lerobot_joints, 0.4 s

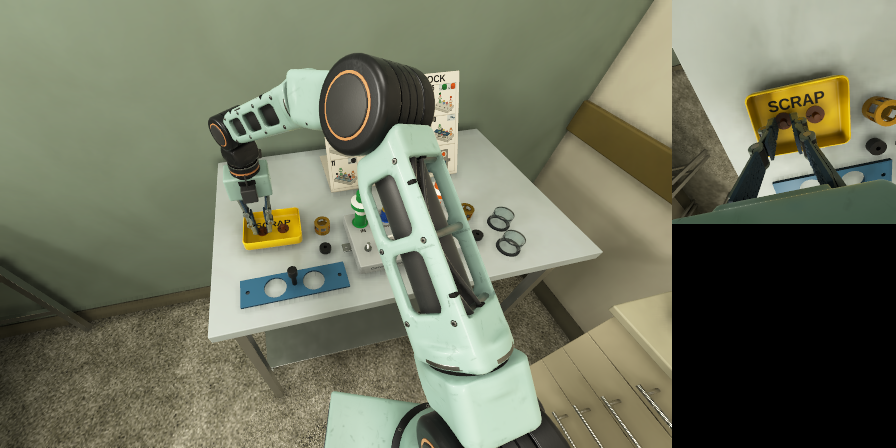R joints -25 50 28 76 -24 60 37, 470 402 35, 0 0 -100, 35 -94 0, 24. Torso joints 326. Base. Camera -2 145 610, 65 8 -75, 13 -99 0
{"j1.pos": -25.5, "j2.pos": 49.5, "j3.pos": 28.3, "j4.pos": 76.4, "j5.pos": -24.4, "j6.pos": 60.3, "j7.pos": 37.0, "grip.pos": 17, "t1.pos": 326.5, "forward.pos": 0.0, "left.pos": 0.0, "turn_left.pos": 0.0}

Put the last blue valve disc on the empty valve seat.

{"j1.pos": -23.9, "j2.pos": 47.4, "j3.pos": 30.7, "j4.pos": 76.4, "j5.pos": -26.2, "j6.pos": 60.0, "j7.pos": 36.4, "grip.pos": 17, "t1.pos": 327.2, "forward.pos": 0.0, "left.pos": 0.1, "turn_left.pos": 0.0}
